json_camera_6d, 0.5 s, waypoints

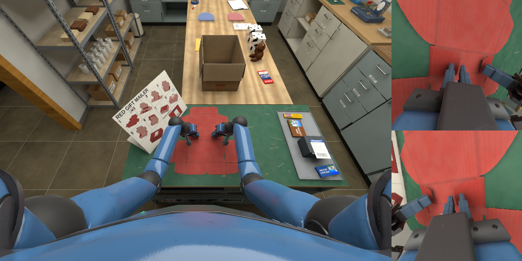R 118 27 949, -46 28 84, 88 24 40, 15. L 2 28 949, 46 28 84, 88 -26 -39, 15. Base. Head 0 58. Camera 849, 0 -53 -85
{"right": {"position": [0.118, 0.027, 0.949], "rotation": [0.090, -0.927, 0.363, 0.882, 0.244, 0.404], "gripper": 0.015}, "left": {"position": [0.002, 0.028, 0.949], "rotation": [-0.105, -0.925, 0.365, 0.884, -0.255, -0.392], "gripper": 0.015}, "base": [0.000, 0.000, 0.000], "head": [0.000, 1.013]}

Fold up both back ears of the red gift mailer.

{"right": {"position": [0.123, 0.031, 0.955], "rotation": [0.089, -0.928, 0.362, 0.882, 0.243, 0.403], "gripper": 0.015}, "left": {"position": [-0.002, 0.031, 0.955], "rotation": [-0.106, -0.925, 0.365, 0.884, -0.255, -0.392], "gripper": 0.015}, "base": [0.000, 0.000, 0.000], "head": [0.001, 1.013]}
